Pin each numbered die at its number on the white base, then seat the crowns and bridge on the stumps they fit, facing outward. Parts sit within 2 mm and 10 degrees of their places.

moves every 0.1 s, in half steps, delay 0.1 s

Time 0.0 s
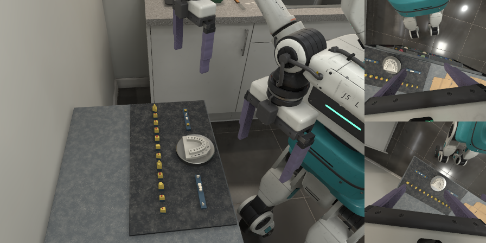C544 R509607428500600500551500414128e550561487 L549623353500600500551500414128e598569298

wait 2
R499500504500504500500
R497500511498508501500
R493500519496512501500
R490500524496518501500e512508517
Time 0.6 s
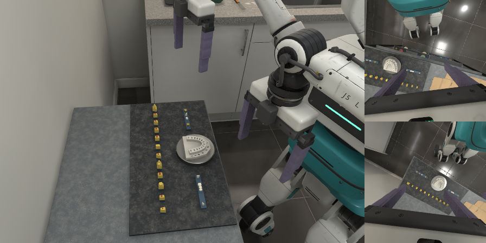C544 R508607430500600498546499411128e551562489 L549623353500600500551500414128e598569298

R490502530496522499500e514508519
R490502534494526500500e516514524
R489506541494532500500e515522529
R489510545491534498500e516526531
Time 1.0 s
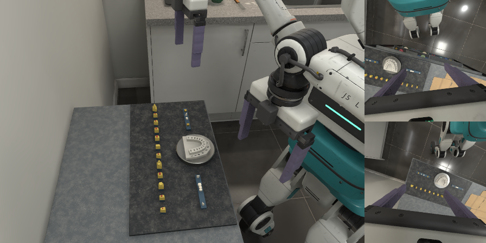C544 R506608439499600493524493403128e554565494 L549623353500600500551500414128e598569298

R487514548491536497500e516530533
R489518547490540495500e514534533
R490522545489542493500e514540533
R490528543487542491500e512546532
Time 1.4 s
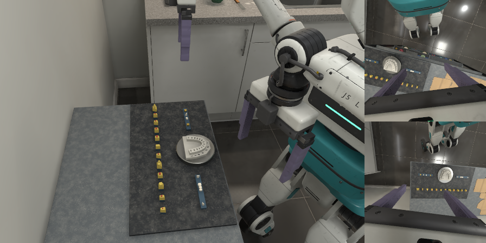C544 R503612448500599485497485401128e557574502 L549623353500600500551500414128e598569298

R491536538486542489500e509550529
R491542532488542487500e503552524
R492546523489542485500e496558520
R491548513488540483500e492556515
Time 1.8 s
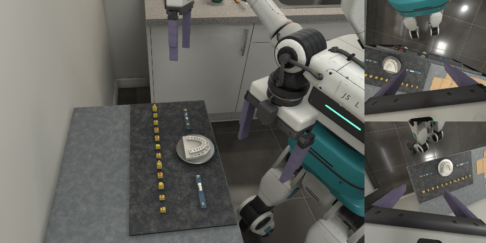C544 R502621455503597474464477410128e558586508 L549623353500600500551500414128e598569298

R490552501490538480500e486556508
R491552490492534480500e478560503
R492552480494532479500e474558497
R491550469496530480500e469552493
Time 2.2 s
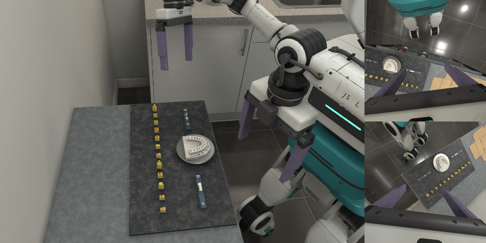C544 R499632453509593465437479425128e554599509 L549623353500600500551500414128e598569298

R490546459498526480500e461546482
R487538452501522481500e457540475
R489534449505522482500e456534472
R488526447508520485500e457522467 Le500496500
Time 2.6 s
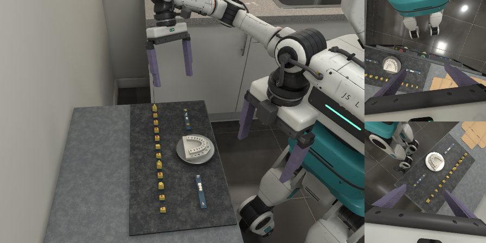C544 R497642441518592464421492440128e545608504 L549623353500600500551500414128e598569298

R486518446509518487500e456510465 Le501500502
R483510444512518490500e455502461 Le502502501
R484504448513518494500e460494464
R486500452513518496500e464486463 Le500496500
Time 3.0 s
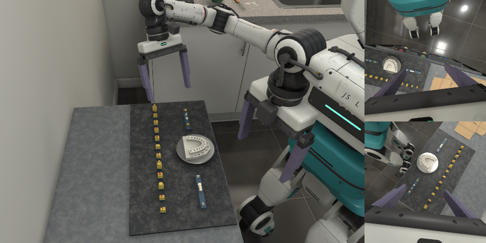C544 R494644431520593469414501449128e535609495 L549623353500600500551500414128e598569298

R485496458516518497500e466480462 Le501498502
R485490463517516501500e470474463 Le502500501
R484488467518516503500e475470466 Le498508499
R484484474518518505500e480466468
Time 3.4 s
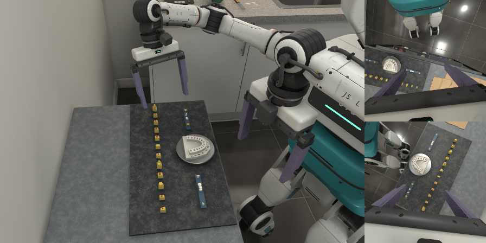C544 R490642423517596479408508462128e528603487 L549623353500600500551500414128e598569298

R485482479517516507500e483464470
R485482484516516510500e489468476
R484482488516516510500e491468478
R485480492513514509500e494468479
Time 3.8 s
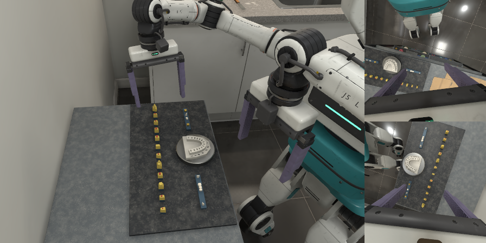C544 R487638419509599490403506475128e525596481 L549623353500600500551500414128e598569298

R486480496511514507500e497470484
R489482497511512507500e497474484
R489484499509510508500e498478488
R492488500506508507500e500484492
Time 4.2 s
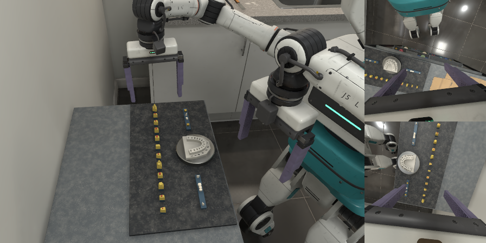C544 R484634418502600498401502485128e524590478 L549623353500600500551500414128e598569298

R494492500504506505500e500488494
R496494499503504503500
hold
hold
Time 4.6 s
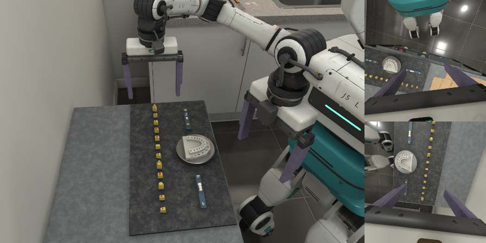C544 R483633418500600500401500488128e524588477 L549623353500600500551500414128e598569298

hold
R501530502500500500460 L518500484
R501564502500500500460 L540500465
R502588499500500500460 L558500449
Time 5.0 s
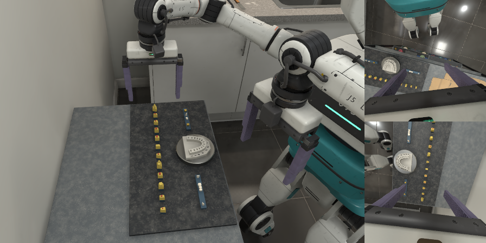C544 R483640418500600500401500488128e525591478 L553623350500600500551500414128e601570293

R502600499 L568500440
R500604500500498500460 L570500435e567506438
R500598500500498500460 L571500437e573506443
R500578500500500500460 L569500439
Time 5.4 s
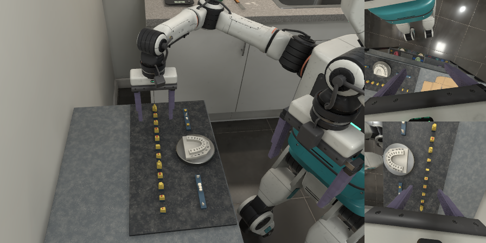C544 R483662418500600501401500487063e524598481 L568623336499600500551501414128e616571279

R500552500498500501460 L562500444
R500526500 L538500466
R501508502 L514500490
hold
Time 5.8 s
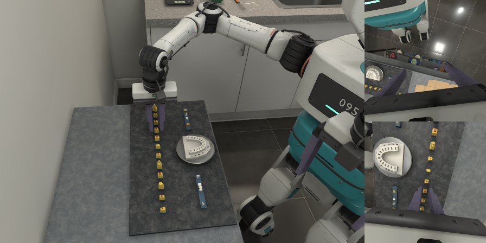C544 R483669418500600500401500487023e525601481 L577623328499600500551501414128e625574273

hold
hold
hold
R502510499
R502520499
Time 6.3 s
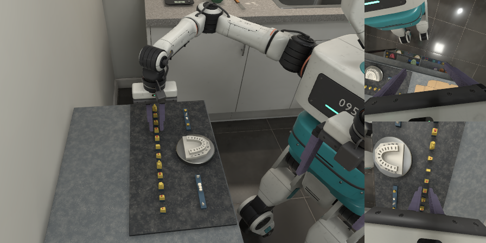C544 R483670418500600500401500487023e525601481 L577623328500600500551500414128e625574273

R502522499
R500514500
R500508500
R500504500500502500485
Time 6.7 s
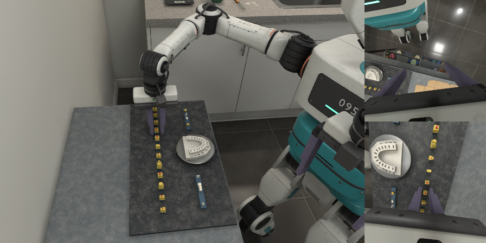C544 R484673418500600500401500487023e524602481 L577623328500600500551500414128e625574273

hold
hold
R500500500
R500498500
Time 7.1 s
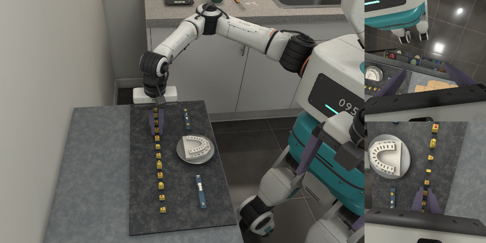C544 R484673418500600500401500488014e524602481 L577623328500600500551500414128e625574273

R500484500e499488496
R502468499500494500500
R509454495500470500500
R517448493500446500500
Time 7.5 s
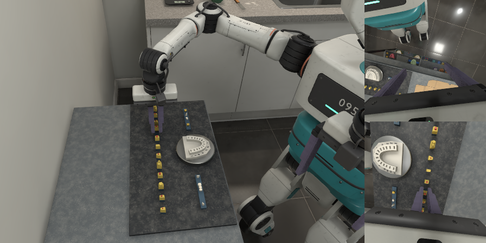C544 R484669418500600500401500483013e525599481 L577623328500600500551500414128e625574273

R532448488502434499500
R547456484501430498500
R554466477499428498500
R558476476500428500500e502490501
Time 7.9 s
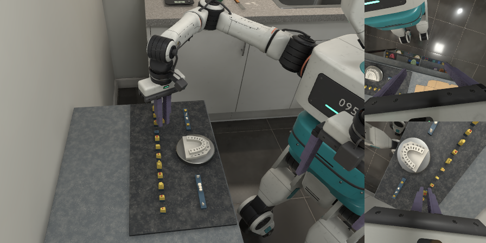C544 R494657414500600500427500432013e525597482 L577623328500600500551500414128e625574273

R562486477500428500500e502490499
R564496477499428498500e499496496
R561510475499428498500e496502493
R554522479499432498500e496504493
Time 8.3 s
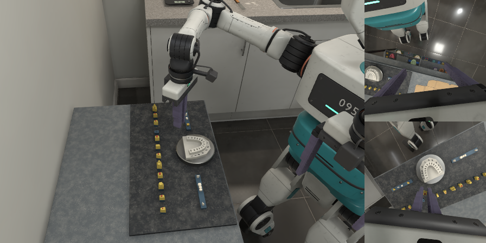C544 R506656410499600500467500405013e525596482 L577623328500600500551500414128e625574273

R536528487499448498500e496508495
R517528493500468500500e497508497
R505518496500484500500e499502498
hold
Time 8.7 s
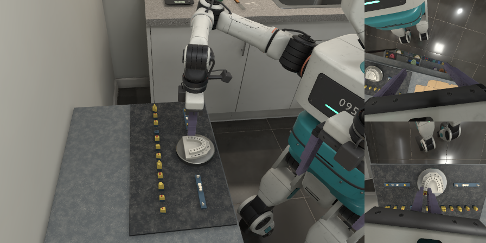C544 R512661407500600500501500400013e525597481 L577623328500600500551500414128e625574273

hold
hold
R498504501502500499500
R496508501504500499500
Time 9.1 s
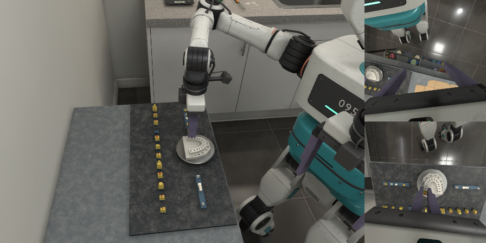C544 R512662407500600500502500400013e525597481 L577623328500600500551500414128e625574273

R498508501504500499500
R498508501
R500508500
R500508500
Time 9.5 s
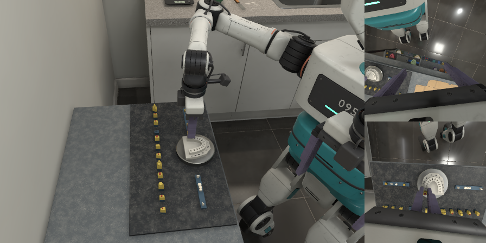C544 R512664407501600502502502400013e524598480 L577623328500600500551500414128e625574273

hold
hold
hold
R500504500 L511500488
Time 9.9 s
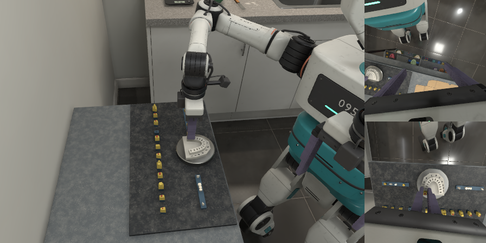C544 R512664407501600502502502400013e524598480 L577623328500600500551500414128e625574273

R500510500 L523500479
R502510499 L518500484
R500506500500500500510 L507500494
R500506500500500500506 L500500500
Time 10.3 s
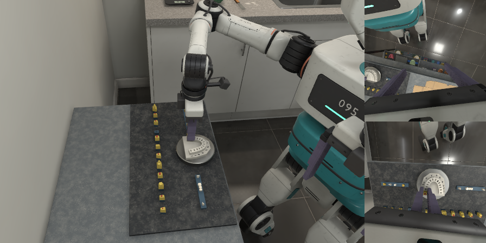C544 R512666407500600502502502400013e524598480 L580623325500600500551500414128e628575271

hold
hold
hold
hold
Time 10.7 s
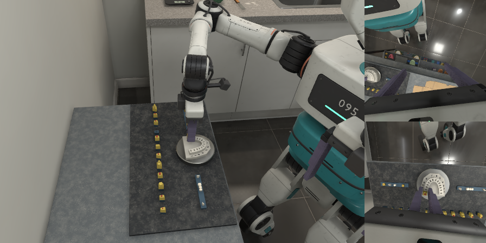C544 R512667407500600502502502400019e524599480 L580623325500600500551500414128e628575271

R500496500
R500484500
R499472496500502500503
R491468484500518500500
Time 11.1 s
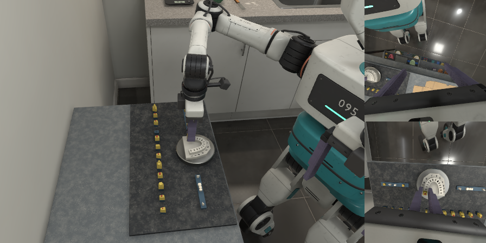C544 R512663407500600502502502400019e524598479 L580623325500600500551500414128e628575271

R480472468500538500500
R470484455499554502500
R465494446499562502500
R462500443500564500500
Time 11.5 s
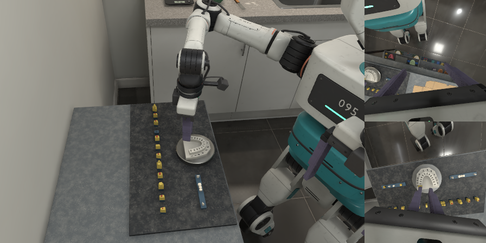C544 R507659399500600502471502404022e520595470 L580623325500600500551500414128e628575271

R461500441498564501500e481484437
R461500441499564502500
R461500441499564502500
R462508443499564502500
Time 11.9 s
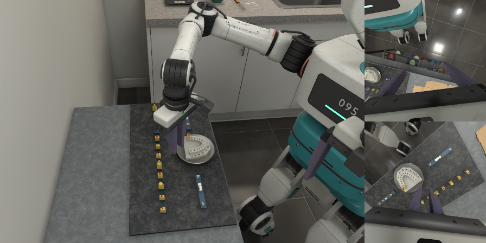C544 R497659384501600502425502434022e516592456 L580623325500600500551500414128e628575271

R464514444499564502500
R468524449499560502500
R473534458499556502500
R484536476498542501500
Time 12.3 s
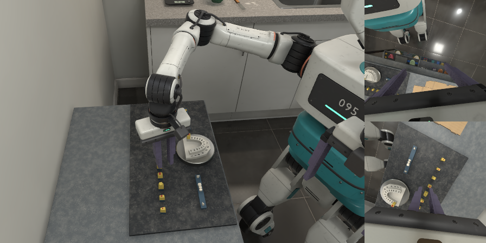C544 R491663374501600501405501470022e514594444 L580623325500600500551500414128e628575271

R493530490498526501500
R498516499499512502500
R500504500499504502500
hold
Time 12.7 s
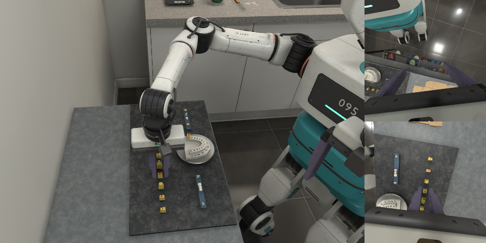C544 R489669372500600500401500487022e514596443 L580623325500600500551500414128e628575271

hold
R500510500
R500522500
R501522502
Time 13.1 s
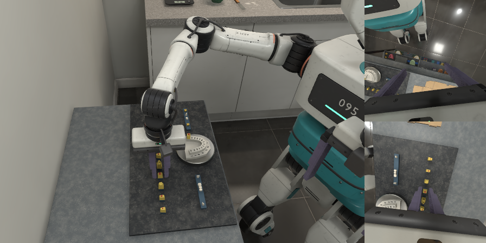C544 R489671372500600500401500488022e514597443 L580623325500600500551500414128e628575271

R501514502
R500508500
R500504500500500500485
hold
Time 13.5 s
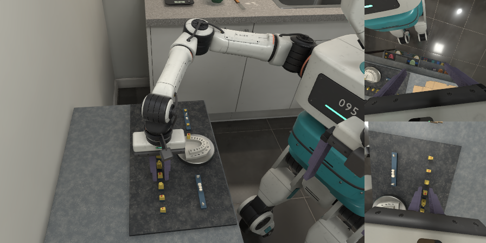C544 R489673372500600500401500488022e514598443 L580623325500600500551500414128e628575271

R500500500
hold
hold
hold
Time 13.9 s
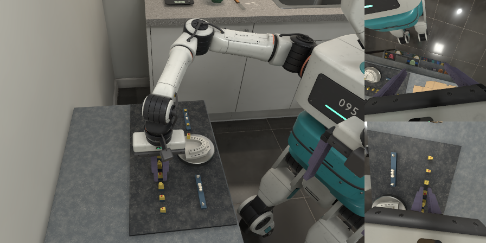C544 R489673372500600500401500488013e514598443 L580623325500600500551500414128e628575271

R500498500
R500486500
R502468501500496500500
R507448510500474500500e505474515
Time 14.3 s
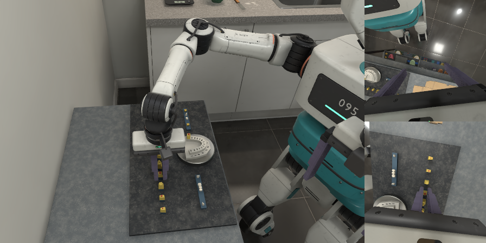C544 R489670372500600500401500486013e514597443 L580623325500600500551500414128e628575271

R517438522500450500500e507470529
R531440541500438500500e509472545
R543452558502432499500
R550468568501430498500
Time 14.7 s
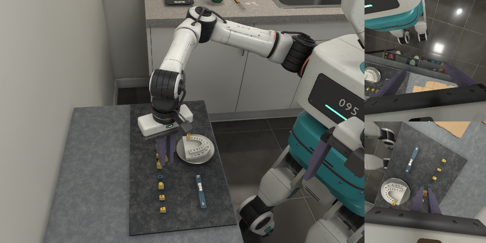C544 R496657381499600500416499445013e516591454 L580623325500600500551500414128e628575271

R555484573501430498500
R556494575501430498500
R555500573501430498500
R553510572502432499500
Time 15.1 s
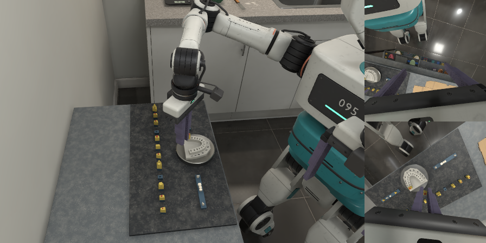C544 R509655399499600499462499407013e520593471 L580623325500600500551500414128e628575271

R549520565502436499500
R534528542501452498500
R515532521501472498500e510508518
R504522507502488499500
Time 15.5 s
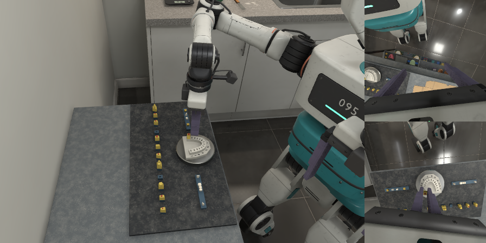C544 R515660407500600500492500400013e525597481 L580623325500600500551500414128e628575271

hold
hold
R500500500
R500502500
R498504501
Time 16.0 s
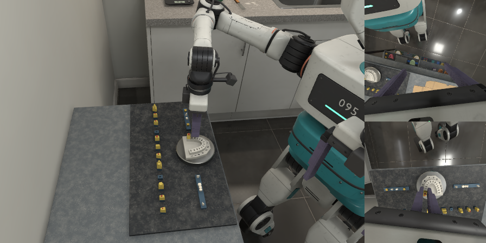C544 R515661407500600500493500400013e525597481 L580623325500600500551500414128e628575271

R498508501502500499500
R498508499
R498508499
R498508501
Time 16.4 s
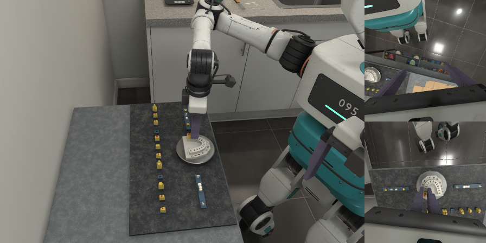C544 R515663407500600501493501400013e524598480 L580623325500600500551500414128e628575271

R498506501
R500504500
hold
hold
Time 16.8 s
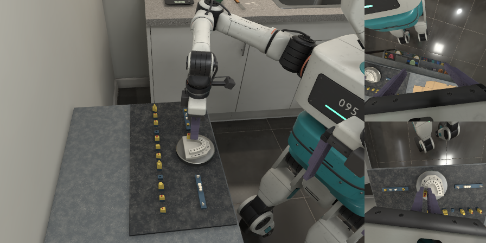C544 R515664407500600501493501400013e524598480 L580623325500600500551500414128e628575271

hold
R500504500
R500508500
R500510500
R500508500500500500510
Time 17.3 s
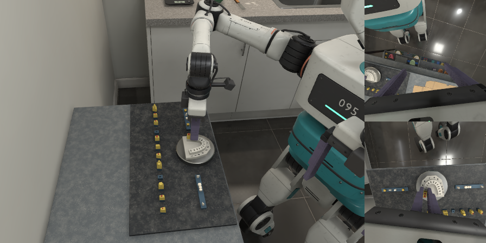C544 R515666407500600501493501400013e524599481 L580623325500600500551500414128e628575271

R500504500500500500506
R500504500
hold
R500498500
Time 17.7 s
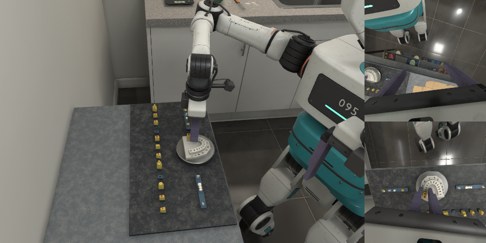C544 R514666407500600501493501400019e524599481 L580623325500600500551500414128e628575271

R500484500
R498472499500504500504
R482470495500524500500
R464474492500546500500
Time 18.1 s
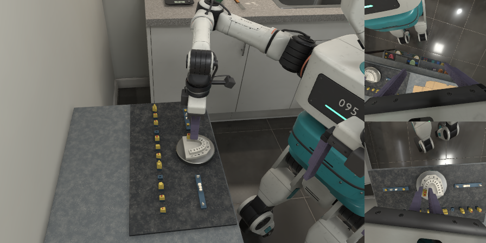C544 R512660406500600501480501402023e524597480 L580623325500600500551500414128e628575271

R450484488500560500500
R443496486500568500500
R441502484500570500500e489490476
R441504484499570502500
